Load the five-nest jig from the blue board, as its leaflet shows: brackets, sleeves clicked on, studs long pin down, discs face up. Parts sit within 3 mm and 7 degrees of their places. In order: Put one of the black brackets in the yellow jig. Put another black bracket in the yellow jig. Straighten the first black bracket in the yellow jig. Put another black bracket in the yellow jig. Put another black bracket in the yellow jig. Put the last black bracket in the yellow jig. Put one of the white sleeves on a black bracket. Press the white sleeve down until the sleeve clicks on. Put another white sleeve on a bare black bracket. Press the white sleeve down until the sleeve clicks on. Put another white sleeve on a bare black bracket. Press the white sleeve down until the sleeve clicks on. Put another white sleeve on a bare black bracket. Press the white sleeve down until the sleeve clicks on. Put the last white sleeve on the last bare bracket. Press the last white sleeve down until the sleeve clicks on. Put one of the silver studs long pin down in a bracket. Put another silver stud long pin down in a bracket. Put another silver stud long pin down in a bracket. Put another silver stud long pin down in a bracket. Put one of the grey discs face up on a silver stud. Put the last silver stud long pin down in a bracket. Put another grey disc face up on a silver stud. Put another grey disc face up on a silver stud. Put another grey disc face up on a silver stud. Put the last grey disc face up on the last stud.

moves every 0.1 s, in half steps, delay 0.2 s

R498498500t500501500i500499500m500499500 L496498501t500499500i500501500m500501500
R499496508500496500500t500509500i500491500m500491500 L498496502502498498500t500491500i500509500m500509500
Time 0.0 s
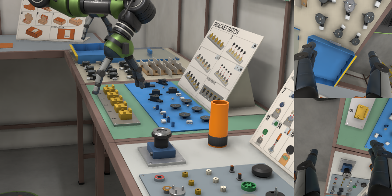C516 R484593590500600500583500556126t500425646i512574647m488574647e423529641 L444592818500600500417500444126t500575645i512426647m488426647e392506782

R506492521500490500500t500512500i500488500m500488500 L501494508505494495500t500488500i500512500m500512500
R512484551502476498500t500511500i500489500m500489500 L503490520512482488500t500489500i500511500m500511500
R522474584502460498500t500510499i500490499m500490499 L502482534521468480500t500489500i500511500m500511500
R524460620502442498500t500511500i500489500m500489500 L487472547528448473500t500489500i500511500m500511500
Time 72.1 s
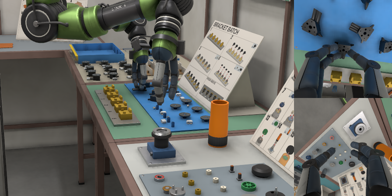C516 R515580525500600500532500595038t500472645i512527647m488527647e439543562 L497619697500600500533500406018t500520645i512480646m488489645e418543672

L498512499
hold
hold
hold
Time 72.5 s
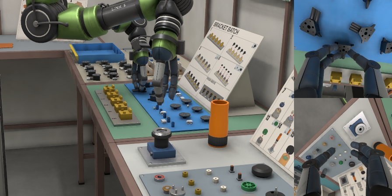C516 R515580525500600500532500595038t500472645i512527647m488527647e439543562 L497621697500600500533500406018t500520645i512480646m488489645e419543673

hold
Lt500494498i500508497m500503499
Lt500499500i500502500m500501500
L500496500t500501500i500499500m500499500
Lt500502500i500498500m500497500
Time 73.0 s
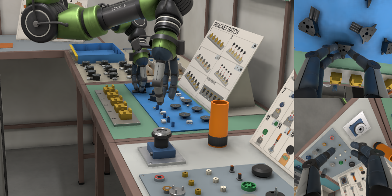C516 R515580525500600500532500595038t500472645i512527647m488527647e439543562 L497621697500600500533500406019t500520645i512480647m488488645e419543673

L498492499t500503500i500497500m500496500
L497484501t500505500i500495500m500492500
L497460501t500506500i500494500m500488501
L497438501i500496500m500489501
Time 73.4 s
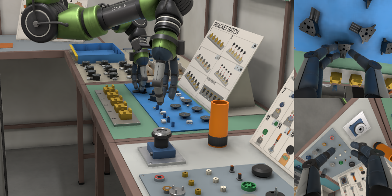C516 R515580525500600500532500595038t500472645i512527647m488527647e439543562 L497620697500600500533500406026t500524645i512476647m488484645e419543673

L498434499
L498448499
L498486499m500498500
L498518499500500500500
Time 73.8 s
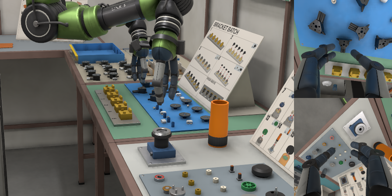C516 R515580525500600500532500595038t500472645i512527647m488527647e439543562 L497611697500600500533500406038t500528645i512472647m488474646e417543672

L500536500
L498536499
L497524501
hold
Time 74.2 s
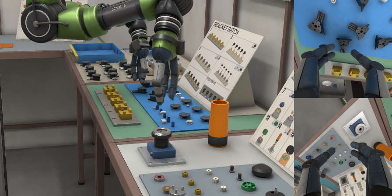C516 R515580525500600500532500595038t500472645i512527647m488527647e439543562 L497615697500600500533500406038t500528645i512472647m488473646e418543672

L497504501
hold
hold
hold
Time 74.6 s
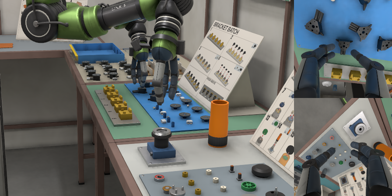C516 R515580525500600500532500595038t500472645i512527647m488527647e439543562 L497617697500600500533500406038t500528645i512472647m488473646e418543672

hold
L504504502
L507508504499502497500
L507516504
L504522505
L501524503
L500518500
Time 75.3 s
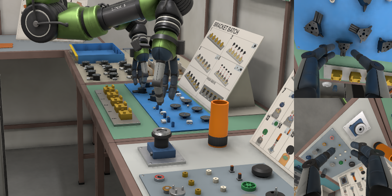C516 R515580525500600500532500595038t500472645i512527647m488527647e439543562 L498618697501600500533500405038t500528645i512472647m488473646e419542673

L500512500
hold
hold
hold
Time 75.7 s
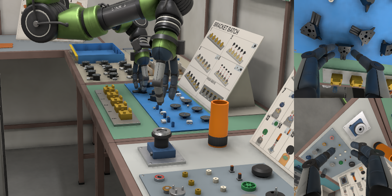C516 R515580525500600500532500595038t500472645i512527647m488527647e439543562 L499621698501600500533499405038t500528645i512472647m488473646e420542674

hold
Lt500492500i500509499m500508500
Lt500499500i500502499m500501500
Lt500495499i500505499m500504500
Lt500501500i500501500m500504500
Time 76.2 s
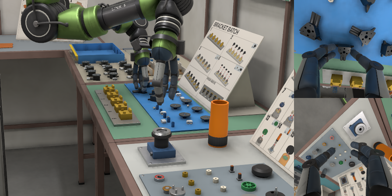C516 R515580525500600500532500595038t500472645i512527647m488527647e439543562 L499622698501600500532499405031t500525645i512476647m488477646e420542674

Li500499500
Lm500504500
Lm500504500
Lt500497500i500502500m500501500
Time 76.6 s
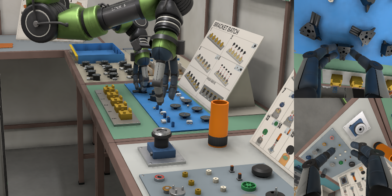C516 R515580525500600500532500595038t500472645i512527647m488527647e439543562 L499622698501600500532499405030t500525645i512475646m488480646e420542674

Lt500492498i500506499m500504499
Lt500495500i500504500m500502500
Lt500498500i500503500
Lt500495499i500508498m500504499
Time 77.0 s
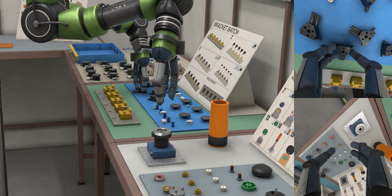C516 R515580525500600500532500595038t500472645i512527647m488527647e439543562 L499622698501600500532499405026t500522645i512475647m488484646e420542674

Lt500490496i500511496m500508497
Lt500489496
L498492499t500488496i500514496m500507498
L498482499t500492498i500513497m500506499
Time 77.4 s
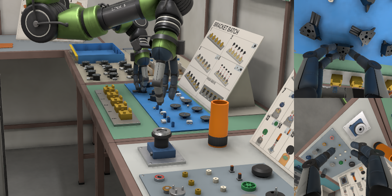C516 R515580525500600500532500595038t500472645i512527647m488527647e439543562 L499622698501600500532499405023t500521644i512475647m488486645e420542674

L490462497t500494499i500512497m500504499
L480440494
L456432489500502500500t500493498
L431438480502504501500i500511497
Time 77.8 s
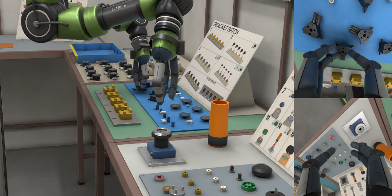C516 R515580525500600500532500595038t500472645i512527647m488527647e439543562 L498617697501600500532499405023t500522645i512476647m488486646e418543672

L402456472501506503500t500491497i500512496
L380476467501508503500t500490497i500513496m500505498
L376490465499508502500t500489496i500514495m500506497
L389500467499508502500m500506498
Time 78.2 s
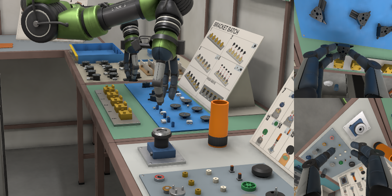C516 R515580525500600500532500595038t500472645i512527647m488527647e439543562 L485609694501600500530500405023t500521645i512476647m488486646e406543665

L416506475
L446512483t500492498i500513496m500505499
L471514492t500494499i500512496m500504499
L486512497
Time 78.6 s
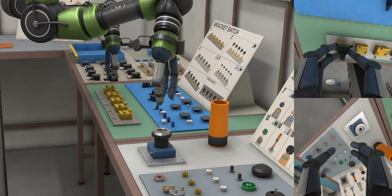C516 R515580525500600500532500595038t500472645i512527647m488527647e439543562 L470609689500600500527500404023t500521644i512475647m488486646e396541657

L494506499500502500500m500503499
Li500511497
hold
hold
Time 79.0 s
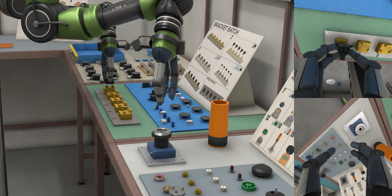C516 R515580525500600500532500595038t500472645i512527647m488527647e439543562 L468611689500600500526500403023t500522645i512476647m488487646e395541657

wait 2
L497502501504498500500
L495504502509496500500
L493508501512496499500
L493510501
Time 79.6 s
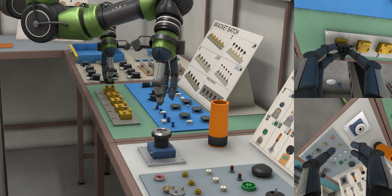C516 R515580525500600500532500595038t500472645i512527647m488527647e439543562 L468611689500600502527502404023t500522645i512476647m488487646e394540656

L494512499
L496514500
L498516499502500501500
L498516499
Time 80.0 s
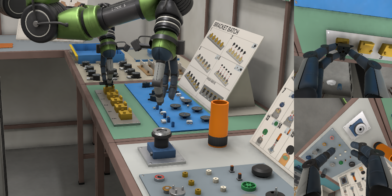C516 R515580525500600500532500595038t500472645i512527647m488527647e439543562 L468613689500600505528505404023t500522645i512476647m488487646e392540656

L500514500
L497512501
L498510499t500492498i500512496m500503499
Lt500492497i500514495m500505498
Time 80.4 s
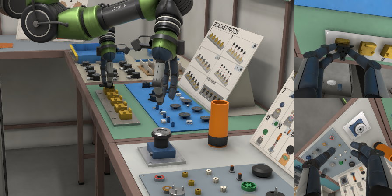C516 R515580525500600500532500595038t500472645i512527647m488527647e439543562 L468615689500600506528506404022t500521645i512476647m488487646e393540656

Lt500491497i500515495m500506498
L499500502
hold
Li500516494
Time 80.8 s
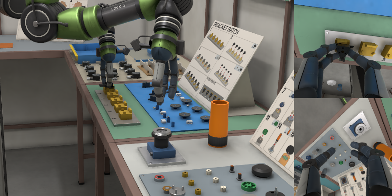C516 R515580525500600500532500595038t500472645i512527647m488527647e439543562 L468616689500600506528506404021t500520644i512475647m488487645e393540656

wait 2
L500500500
Lt500494499i500510497m500503499
L500498500t500499500i500502500m500501500
L500496500t500501500i500499500m500499500
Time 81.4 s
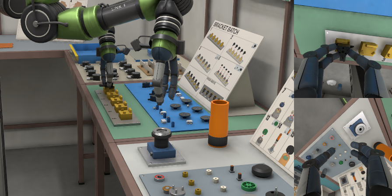C516 R515580525500600500532500595038t500472645i512527647m488527647e439543562 L468615689499600506528506404022t500520644i512476647m488487645e393540656

L500494500t500502500i500497500m500497500
L502486501500496500500t500504500i500495500m500496500
L515470501498488499500t500506500i500494500m500492500
L536460505499476497500i500498500m500489501
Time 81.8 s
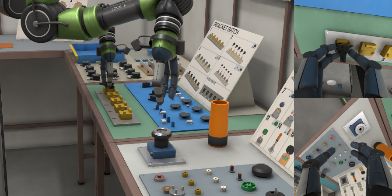C516 R515580525500600500532500595038t500472645i512527647m488527647e439543562 L468615689499600506528506404026t500523645i512473647m488484646e393540656

L567462510497456496500i500501500
L596476514497434496500t500502501m500494501
L626488518496414494500
L646494519496402494500
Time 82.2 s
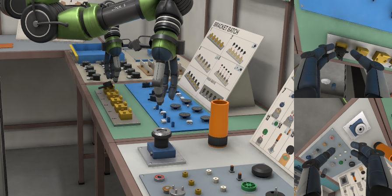C516 R515580525500600500532500595038t500472645i512527647m488527647e439543562 L477609690499600505547505412037t500528645i512472647m488474646e396541659

L658496521496396494500m500499500
L663498521496392494500
L661502520496392494500
L653508518496398494500
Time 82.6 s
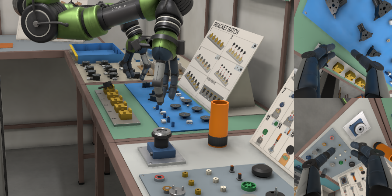C516 R515580525500600500532500595038t500472645i512527647m488527647e439543562 L500609694498600503586503449039t500528646i512472647m488473647e407543667

L634524515496412494500
L611536512498428495500
L574540509500450496500
L545534505500470496500
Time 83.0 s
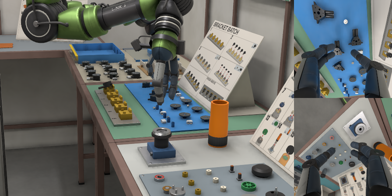C516 R515580525500600500532500595038t500472645i512527647m488527647e439543562 L522612697499600500600501498039t500528646i512473647m488473647e424542672

hold
L506510501501494498500
hold
hold
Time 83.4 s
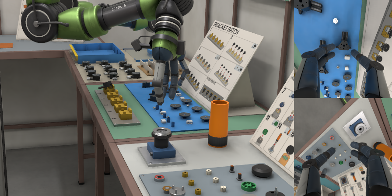C516 R515580525500600500532500595038t500472645i512527647m488527647e439543562 L528617697500600500599500511039t500528646i512473647m488473647e429541673

hold
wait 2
L496502503
L496508503
L495516502
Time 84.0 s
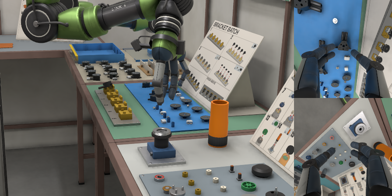C516 R515580525500600500532500595038t500472645i512527647m488527647e439543562 L528617697500600501599500511039t500528646i512473647m488473647e429541673

L496522503
L497522501
L497518501
hold
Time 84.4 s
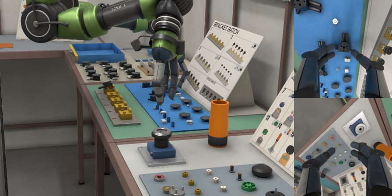C516 R515580525500600500532500595038t500472645i512527647m488527647e439543562 L528619698500600500599500511039t500528646i512473647m488473647e430541674

hold
hold
hold
Lt500491500i500509500m500509500
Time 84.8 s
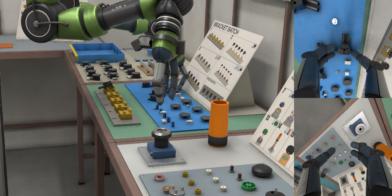C516 R515580525500600500532500595038t500472645i512527647m488527647e439543562 L528621698500600501599500511039t500528646i512473647m488473647e430541674

Lt500497499i500502499m500502499
Lt500493498i500506498m500505499
Lt500495500i500506500m500505500
Lt500496501i500504501m500504501
Lt500501500i500499500m500499500
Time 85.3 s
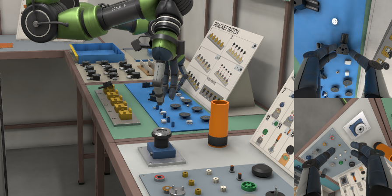C516 R515580525500600500532500595038t500472645i512527647m488527647e439543562 L528621698500600501599500511026t500522645i512478646m488478646e430541674

Lt500496498i500503498m500502499
Lt500491496i500507497m500506497
Lt500488495i500509497m500509497
Lt500489496i500509497
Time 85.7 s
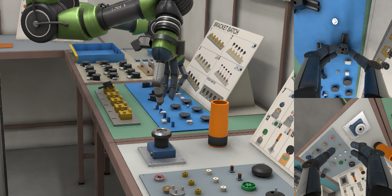C516 R515580525500600500532500595038t500472645i512527647m488527647e439543562 L528621698500600501599500511024t500521645i512479646m488479646e430541674

L500492500i500511497m500505499
L500480500i500512497m500502500
L496460498499506502500i500513496
L491438495499518502500i500514496
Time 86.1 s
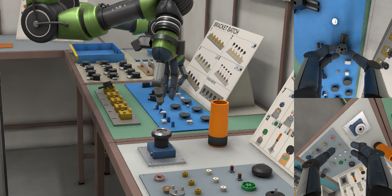C516 R515580525500600500532500595038t500472645i512527647m488527647e439543562 L528621698500600501599500511020t500518643i512478646m488484645e430541674

L481432493499538502500
L471442487500562500500
L459460483500588500500
L452478480501608498500
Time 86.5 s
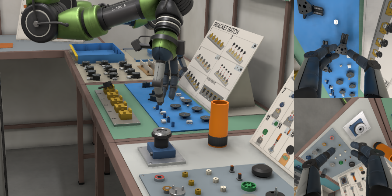C516 R515580525500600500532500595038t500472645i512527647m488527647e439543562 L526611697499600501600501495020t500518643i512478646m488484645e427542673

L448488475505622491500
L446492474509628482500
L442494472513632475500
L440494472518632473500
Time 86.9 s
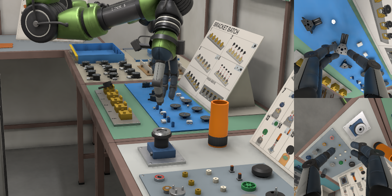C516 R515580525500600500532500595038t500472645i512527647m488527647e439543562 L518609693503600503578499438020t500518643i512478646m488484645e422542673

L440492472522632475500
L442492472526630480500
L442494472531628484500
L442496472536628487500
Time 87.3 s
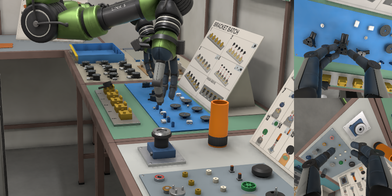C516 R515580525500600500532500595038t500472645i512527647m488527647e439543562 L509607689521598506518502402020t500518643i512478646m488484645e415543670

L440496472539626489500
L439496473542626492500
L439496473542624497500
L441496474545624501500
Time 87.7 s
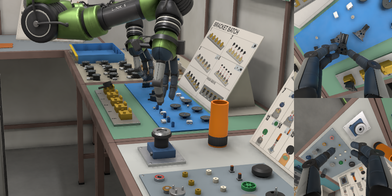C516 R515580525500600500532500595038t500472645i512527647m488527647e439543562 L501607685533594508452524416020t500518643i512478646m488484645e409543668

L441498474545622505500
L442498472546622506500t500492498i500515495
L442498472546622508500
L443498475545622509500
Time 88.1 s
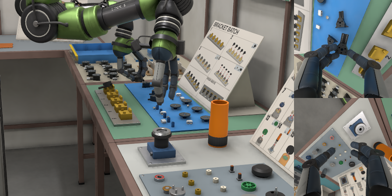C516 R515580525500600500532500595038t500472645i512527647m488527647e439543562 L492606681537593507412538472020t500518644i512478646m488484645e401542667

L443500475543624513500
L443502475539624520500
L445506476535624527500
L448506475531624536500
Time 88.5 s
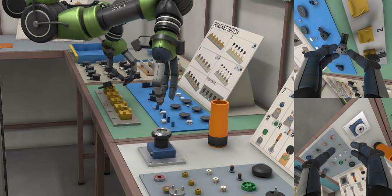C516 R515580525500600500532500595038t500472645i512527647m488527647e439543562 L483607676535594504415530542020t500519644i512478646m488484645e392541669

L452510480525614540500
L460514482517598540500
L469520486510574537500
L480524492504548531500
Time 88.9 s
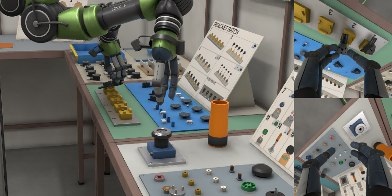C516 R515580525500600500532500595038t500472645i512527647m488527647e439543562 L475608673517599501454507589020t500519644i512478646m488484645e390540673

L489522495501526525500
L495514497499512515500
hold
hold
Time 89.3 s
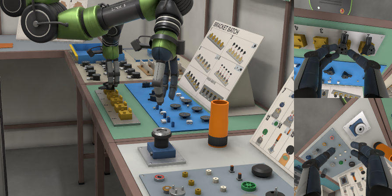C516 R515580525500600500532500595038t500472645i512527647m488527647e439543562 L472612672502600500474500597020t500519644i512478646m488484645e393541673

hold
hold
Lm500500501
hold
hold
